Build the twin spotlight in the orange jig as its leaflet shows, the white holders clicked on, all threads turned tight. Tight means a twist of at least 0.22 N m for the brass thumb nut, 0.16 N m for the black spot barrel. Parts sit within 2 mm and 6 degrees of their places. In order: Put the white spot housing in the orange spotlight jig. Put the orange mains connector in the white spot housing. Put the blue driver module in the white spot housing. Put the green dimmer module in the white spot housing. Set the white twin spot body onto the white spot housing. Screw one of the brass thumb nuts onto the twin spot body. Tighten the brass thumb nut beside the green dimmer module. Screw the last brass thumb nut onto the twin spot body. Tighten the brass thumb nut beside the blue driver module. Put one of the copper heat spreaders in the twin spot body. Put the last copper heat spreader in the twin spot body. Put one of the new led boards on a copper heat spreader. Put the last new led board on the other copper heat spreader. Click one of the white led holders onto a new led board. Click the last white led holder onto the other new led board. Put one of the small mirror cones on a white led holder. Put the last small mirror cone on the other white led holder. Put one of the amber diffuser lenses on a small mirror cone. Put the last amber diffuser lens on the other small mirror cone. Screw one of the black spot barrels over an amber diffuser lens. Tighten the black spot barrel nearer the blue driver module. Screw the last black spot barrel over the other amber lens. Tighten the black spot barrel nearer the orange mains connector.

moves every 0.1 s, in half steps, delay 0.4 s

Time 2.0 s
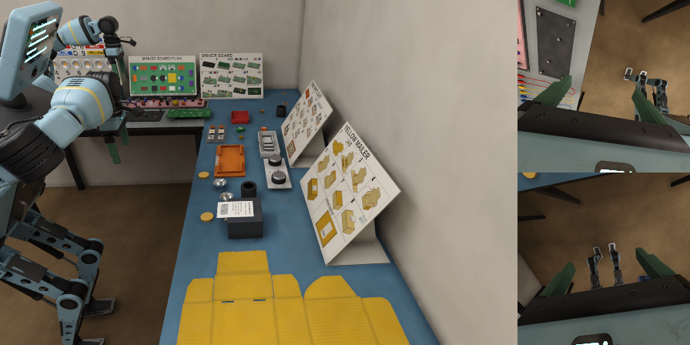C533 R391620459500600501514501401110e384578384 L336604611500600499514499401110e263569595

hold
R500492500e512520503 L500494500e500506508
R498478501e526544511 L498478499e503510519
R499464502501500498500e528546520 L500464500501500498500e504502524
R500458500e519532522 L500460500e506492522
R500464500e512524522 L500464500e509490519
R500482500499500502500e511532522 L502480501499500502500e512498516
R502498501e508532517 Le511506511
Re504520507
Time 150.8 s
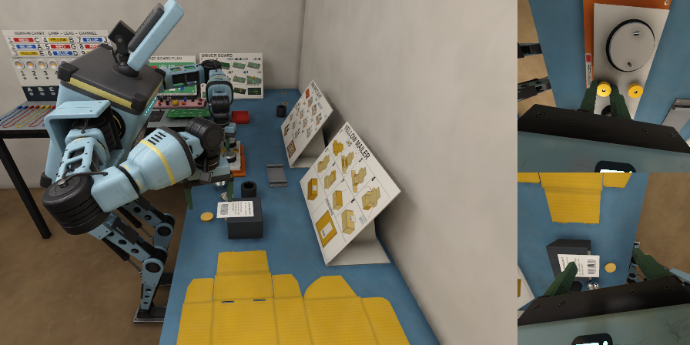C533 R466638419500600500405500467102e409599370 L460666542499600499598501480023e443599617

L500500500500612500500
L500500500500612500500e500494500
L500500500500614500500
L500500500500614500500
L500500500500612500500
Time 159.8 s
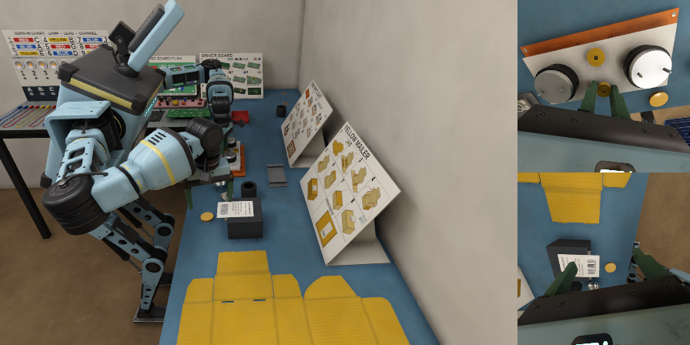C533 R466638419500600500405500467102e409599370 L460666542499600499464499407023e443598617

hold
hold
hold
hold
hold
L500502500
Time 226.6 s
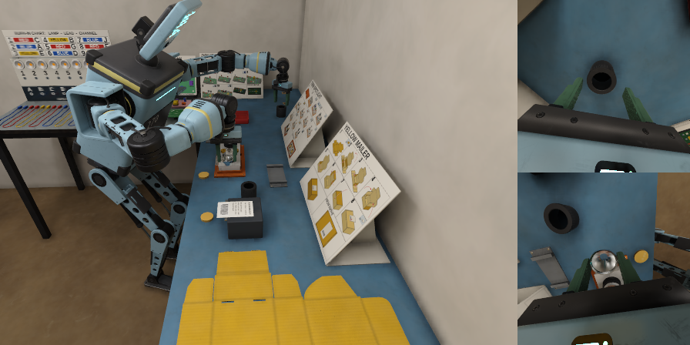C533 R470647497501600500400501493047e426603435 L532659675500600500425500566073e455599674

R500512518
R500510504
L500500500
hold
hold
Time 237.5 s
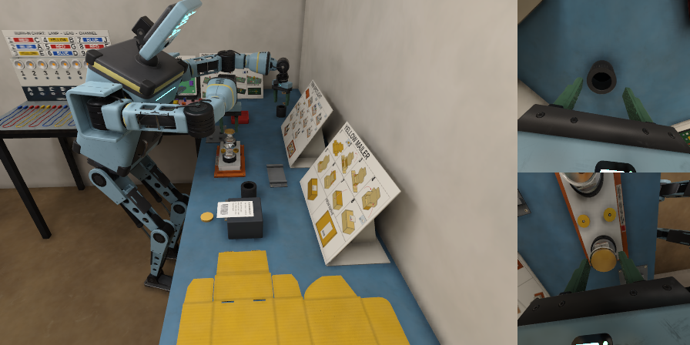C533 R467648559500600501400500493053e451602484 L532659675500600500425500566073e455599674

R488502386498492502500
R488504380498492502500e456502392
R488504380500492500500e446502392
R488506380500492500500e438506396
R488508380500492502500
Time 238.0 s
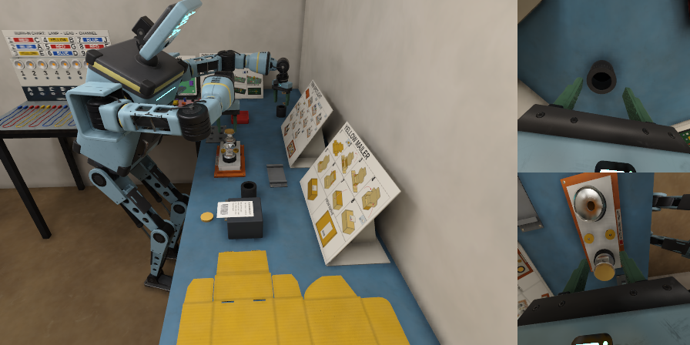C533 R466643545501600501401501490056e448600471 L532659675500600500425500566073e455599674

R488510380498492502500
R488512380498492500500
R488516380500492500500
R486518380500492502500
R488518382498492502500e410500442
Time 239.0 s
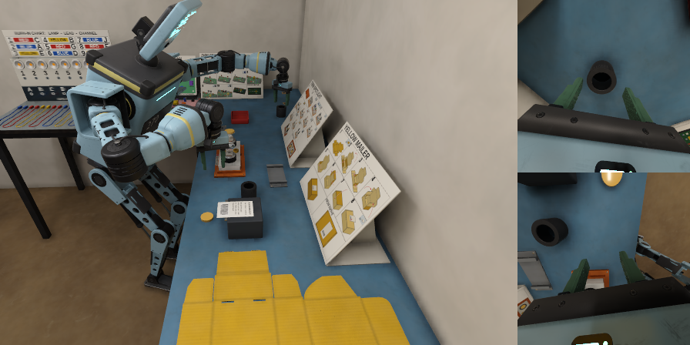C533 R459648480500600501403500474056e409605422 L532659675500600500425500566073e455599674

R494514448
R498514476500498500500
R500508492
hold
hold
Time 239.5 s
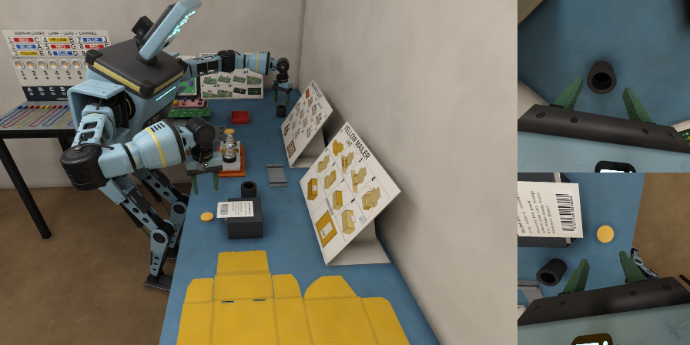C533 R456652451500600501405500468056e389605414 L532659675500600500425500566073e455599674

hold
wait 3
R500522500
R500544500
R500558498
R500562496500500500496
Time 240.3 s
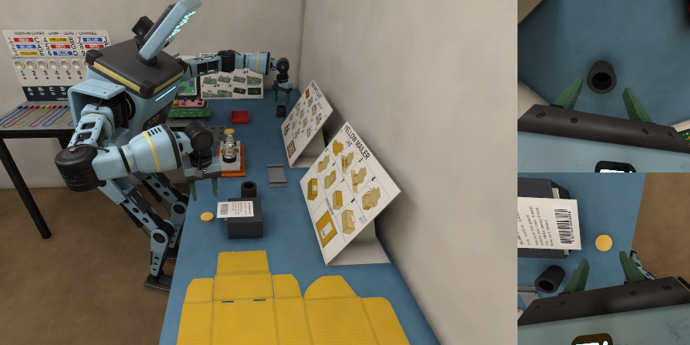C533 R456654448500600501405500468056e387605414 L532659675500600500425500566073e455599674

R500562496
R500556498e504508502
R500540500
R500524500
hold
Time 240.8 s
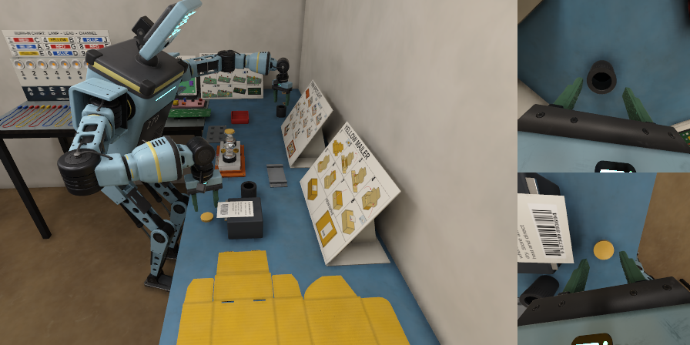C533 R456667447500600500405500468056e387609414 L532659675500600500425500566073e455599674

hold
hold
R500500500500500500496
hold
R500500500500500500496
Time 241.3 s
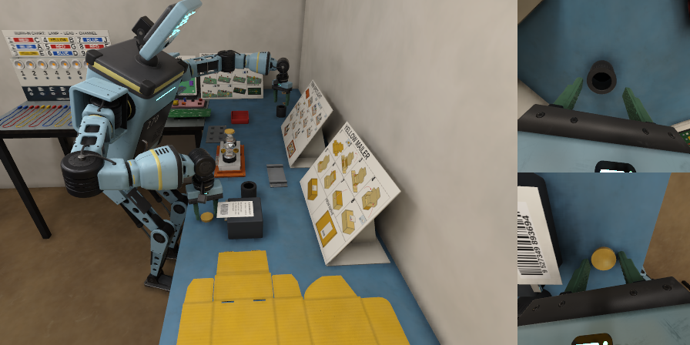C533 R456675447500600501405500468052e387611414 L532659675500600500425500566073e455599674

hold
R500500500500500500496
hold
R500500500500500500496
hold
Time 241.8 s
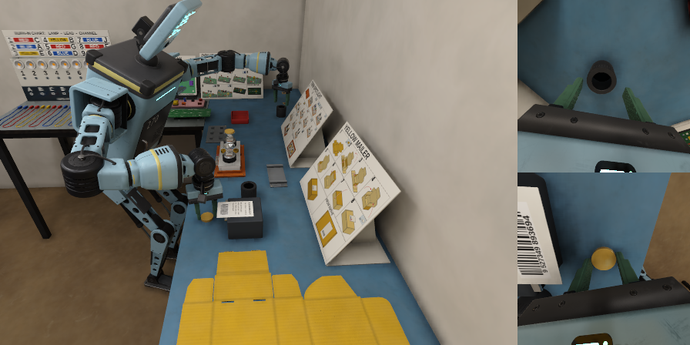C533 R456675447500600501405500468044e387611414 L532659675500600500425500566073e455599674

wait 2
R502476500
R502446500
R502414502
R502398512
R508410542500498500500
R514438576500496500500
R520464602500494502500e576490524
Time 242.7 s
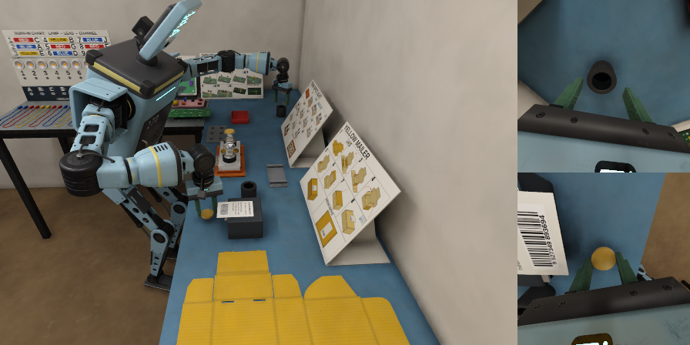C533 R456669447500600501405500468042e387609414 L532659675500600500425500566073e455599674

R524476620500494500500e590492534
R526482626500494500500e596494544
R524484626502494500500
R524484626502494500500
R524484624500494500500
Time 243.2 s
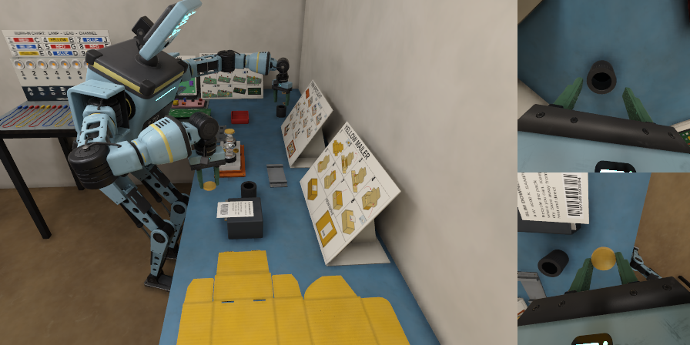C533 R459650462500600501406500465042e397605417 L532659675500600500425500566073e455599674

R524482624500494498500
R524484624502494498500e582486586
R522488612502494500500e568484582
R518492592500496500500
R512500560
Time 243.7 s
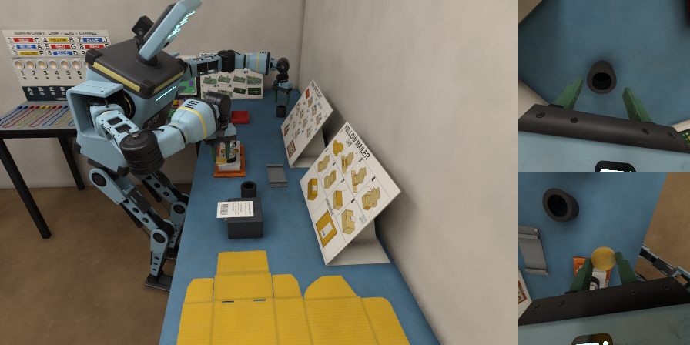C533 R465645495500600500408500460042e423603433 L532659675500600500425500566073e455599674

R504508528502498498500
R502508508
R500504500
hold
hold
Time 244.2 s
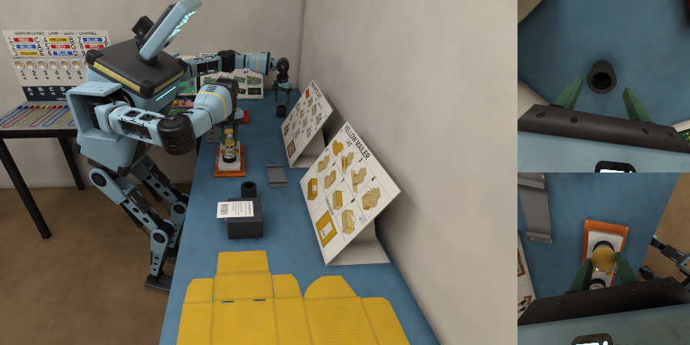C533 R470642522500600500410500456042e440600453 L532659675500600500425500566073e455599674

hold
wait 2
R496506510
R492512518
R492512518
R496510514
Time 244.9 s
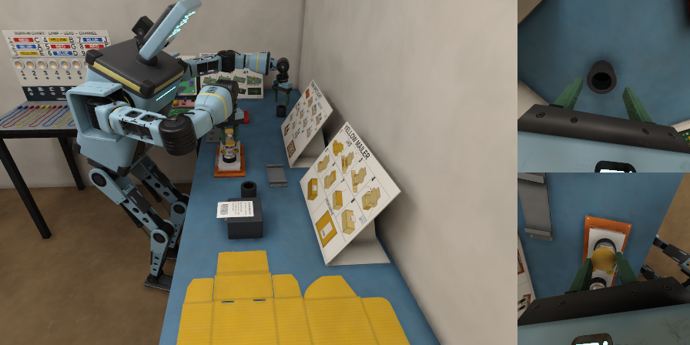C533 R471643523501600501410501456042e440601453 L532659675500600500425500566073e455599674

R498510506
R500510502
R500510500
R500510498
hold
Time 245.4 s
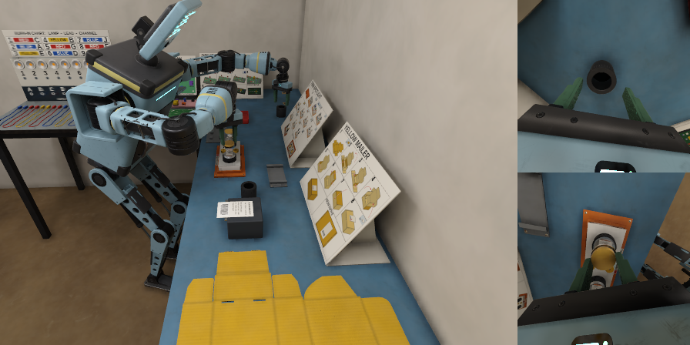C533 R469646527501600501410501456042e441603455 L532659675500600500425500566073e455599674

hold
hold
R500502500500500500511
hold
hold
hold
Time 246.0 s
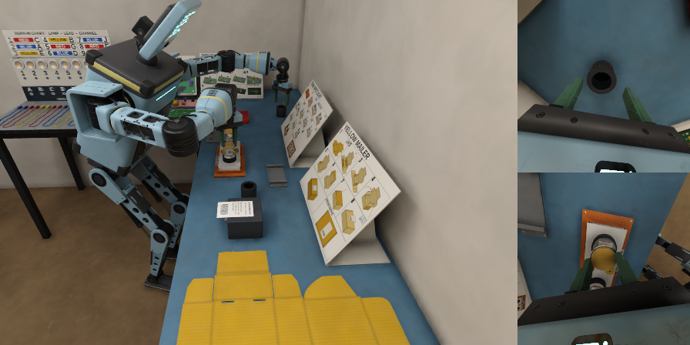C533 R469648527501600501410501456042e441604455 L532659675500600500425500566073e455599674

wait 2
R500480496 L502516496500500500496
R496464488 L504534492
R488468462 L504544494498500500496
R478482432 L502542498
R470488404 L500532500
R464492390 L500520498
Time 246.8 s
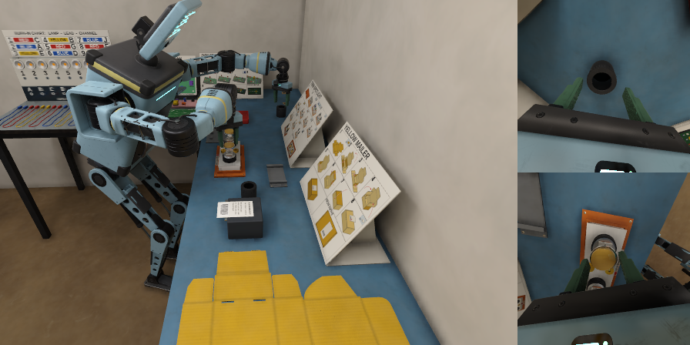C533 R469647526501600501410501456053e441603455 L532660675500600500425500566069e455600674

R464494386498500502500
R464494386e412496420 L500502500500500500496
R462494386e402492424
R462494384 L500500500500500500496
R462492384
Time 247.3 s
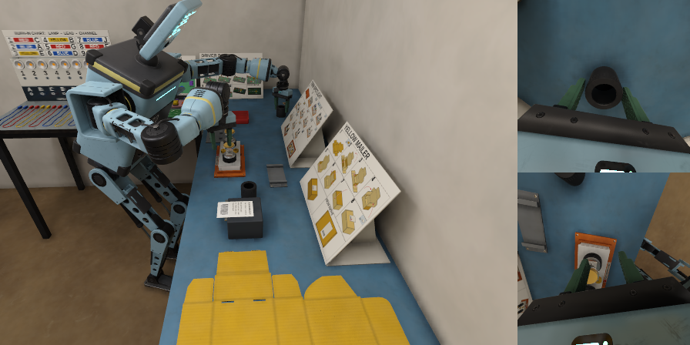C533 R463641507501600501410502456053e429602438 L533670674500600499425501566065e456604672

R464494386 L500500500502500500496
R464494386
R464494388
R468494402
R474494418
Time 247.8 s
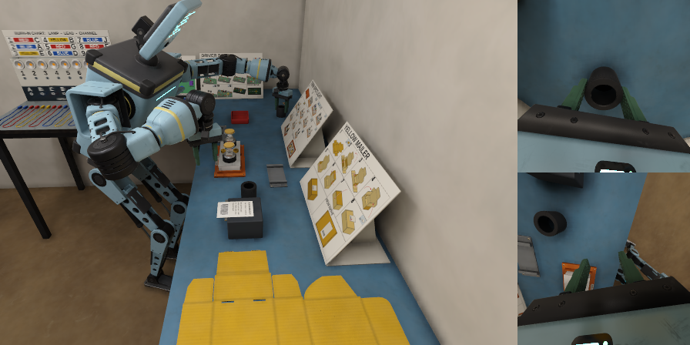C533 R453639476501600501410501456053e403601419 L533670674500600499425501566059e456604672

R482496446 L500500500
R490498470
R496500488
hold
hold
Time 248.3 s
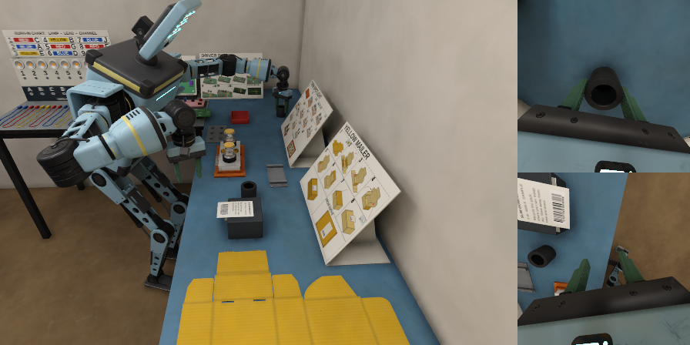C533 R444638448501600501410501455053e378601412 L533670674500600500425500566058e456604672

hold
L498476498
L494450490
L484422470
R500500500 L470410448500500502500
L458416428
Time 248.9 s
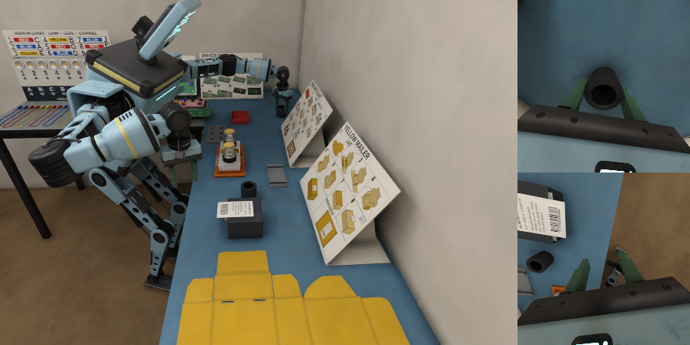C533 R442638444501600500410501456053e375601412 L533670674500600500425500566058e456604672

L448432412498498502500e474468524
L442456402
L438476394
L436486390
L436488388
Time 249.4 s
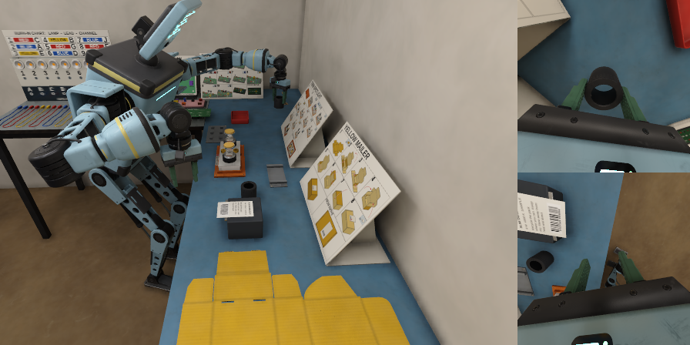C533 R443638444501600500410501456053e375601412 L527651663500600500425500566058e451596678

L436486388498498502500e510488490
Re500496500 L434486388e516482482
L436486388498498500500e522480474
L436488388
L436484390
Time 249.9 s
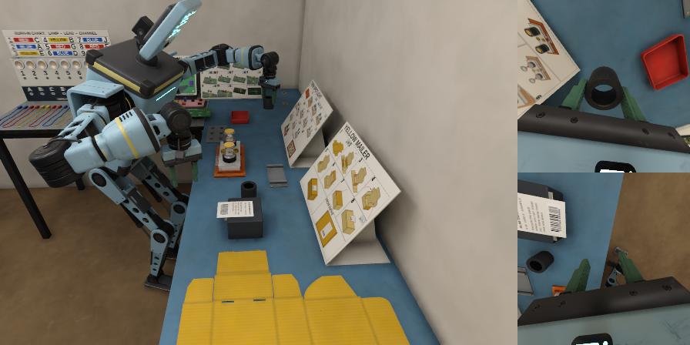C533 R443638444501600500410501456053e375601412 L510644636499600500424499565058e448593680

L434484388
L436486388500498502500
L436486390e542470430
L436488390
L436488390498498500500
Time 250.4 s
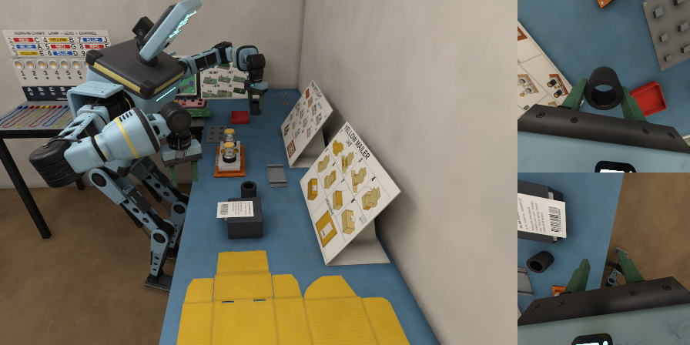C533 R443638444501600500410501456053e375601412 L493640606500600500423500564058e454588673

L436492390
L438494392
L446500408e522482410
L456504426e514486428
L474510456e508496458
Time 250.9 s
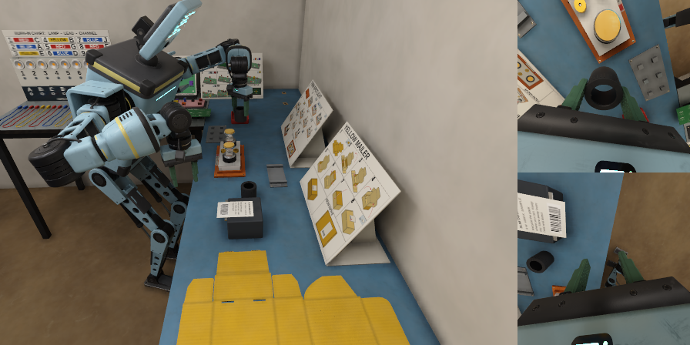C533 R443638444501600500410501456053e375601412 L476636577499600501422499563058e466581653

L490516482e504502484
L498512496e502504498
hold
hold
hold
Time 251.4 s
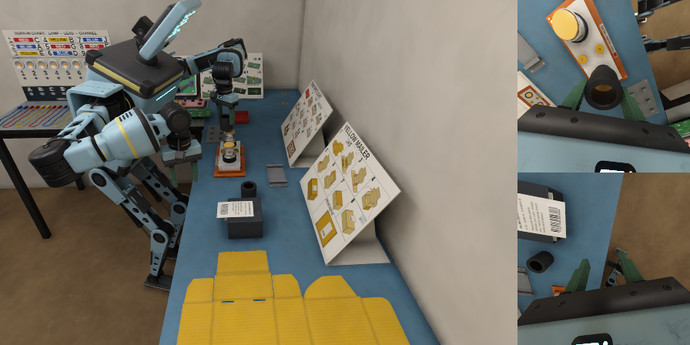C533 R443638444501600500410501456053e375601412 L463637555499600501422499563058e471578632

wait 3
L510504514
L516508528
L516508528
L510506518
L504510508
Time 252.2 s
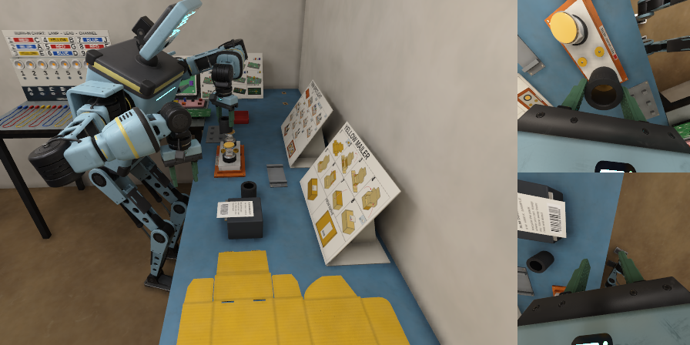C533 R443638444501600500410501456053e375601412 L462638555499600500422499563058e472578631

L502516502
L500524500
L500528500
L500530500
L500530500
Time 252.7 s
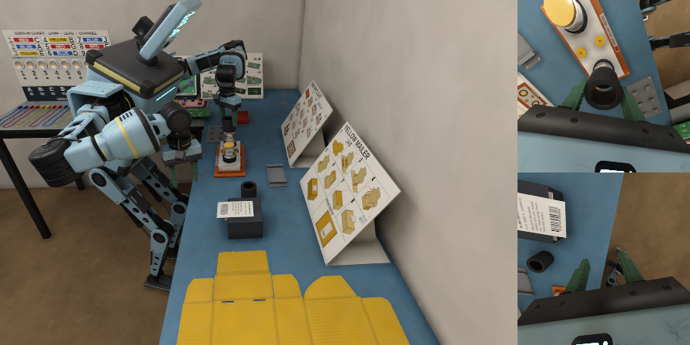C533 R443638444501600500410501456053e375601412 L466640560499600500422499562058e471580637

L498528500
L500524500
L500516500
L500510500
L500506500
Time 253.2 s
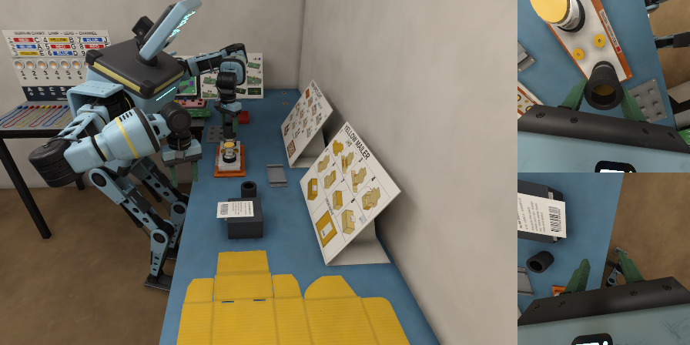C533 R443638444501600500410501456053e375601412 L466648560499600500422499563058e472584636

L500502500
hold
hold
L500502500500548500500
L500502500500594500500e502502500
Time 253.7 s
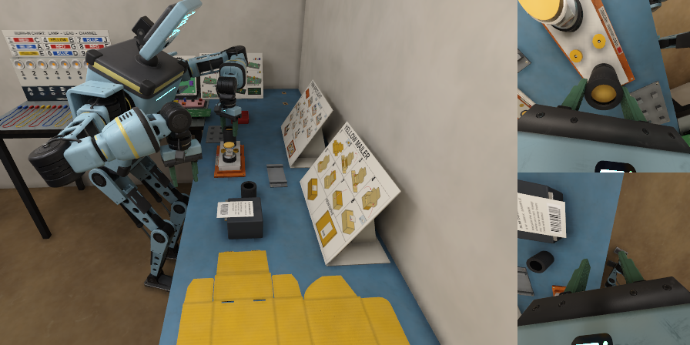C533 R443638444501600500410501456053e375601412 L466652560499600500422499562058e473586636

Re500498500 L502502500500612500500
L502502500500614498500
L502502500500612498500
L500502500500612500500
L500502500500614500500
L500502498500614500500
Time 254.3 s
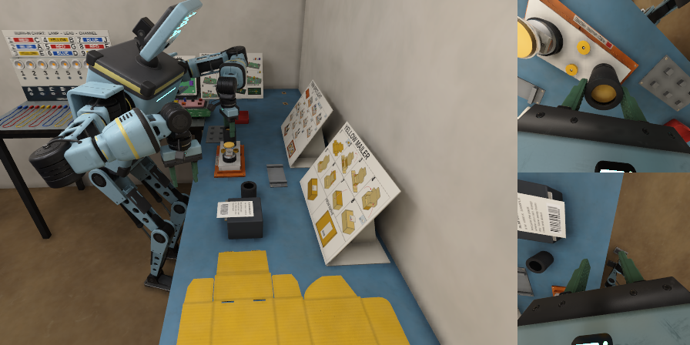C533 R442638444500600500410500456053e375601412 L466652560499600500467499594058e473587636

L500502498500612500500
L500502498500612500500e500504498
L500502498500612500500
L500502498500614500500
L500502500500614500500
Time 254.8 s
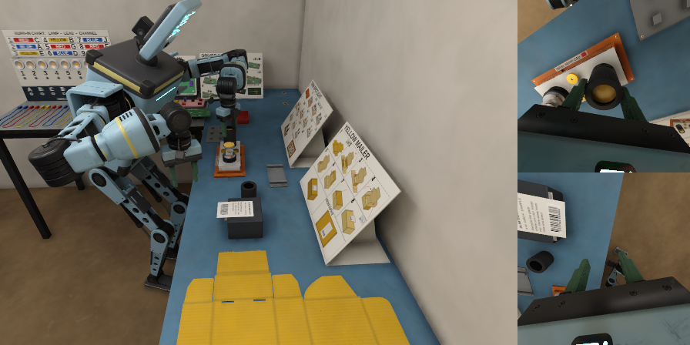C533 R443638444501600500410501456053e375601412 L466652560499600500566501575058e473591637

L500502500500614500500
L498502500500614500500
L498502500500612500500e502506500
L498502500500614500500
L498502500500614500500
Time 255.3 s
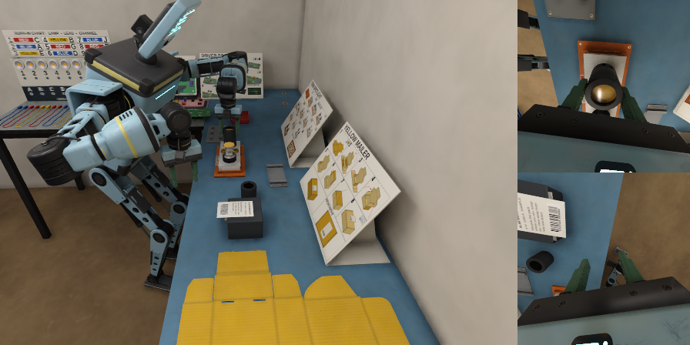C533 R443638444500600500410501456053e375600412 L466652559499600500598501480058e473593637

L498502500500612500500e500502498
L498502500500614500500
L498502500500614500500
L500502500500612500500
L500502500500614500500e500502500
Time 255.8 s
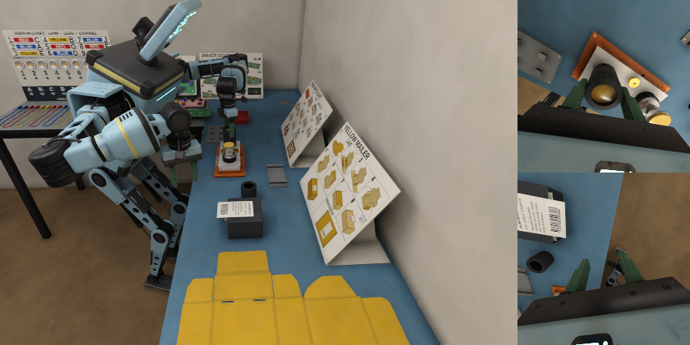C533 R443638444501600500410501456053e375601412 L465652560498600500530500405058e474595637

L500502500500614500500
L500502500500612500500
L500502502500606500500
L500502502500566500500
L500502500500524500500
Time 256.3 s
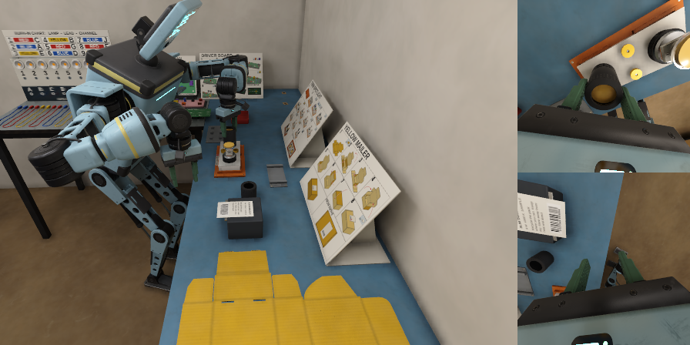C533 R443638444501600500410501456053e375601412 L465652560499600500431499427058e474596637

hold
hold
L500502502500500500510
L500502502500500500507
hold
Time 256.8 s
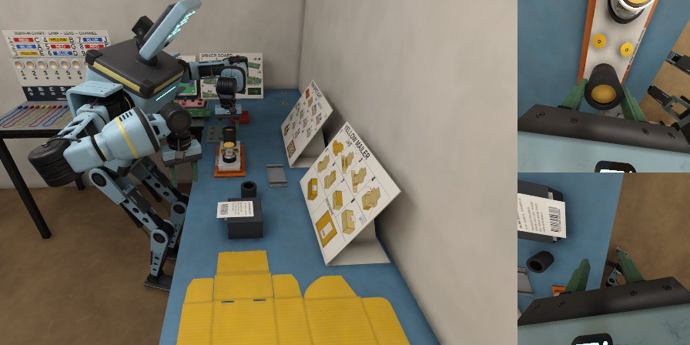C533 R443638444501600500410501456053e375600412 L466652560499600500400499490058e474598637

hold
L500498500500492500500
L500500498500450500500e500490496
L500500498500406500500
L498498500500386500500
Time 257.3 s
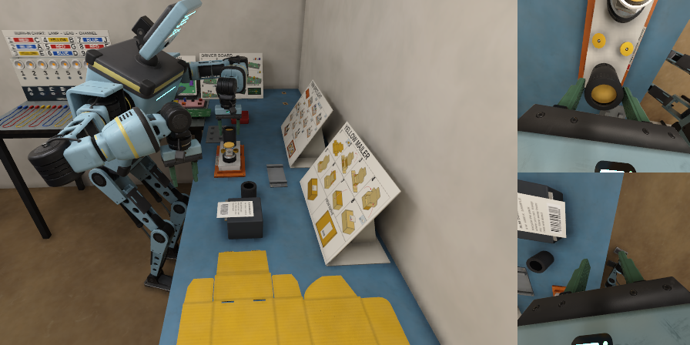C533 R443638444501600500410501456053e375600412 L465653560499600500400499491065e474598637

L498498500500384500500
L500500500500384500500e500494500
L500500498500382500500
L500500498500382500500
L502500500500382500500e498488498
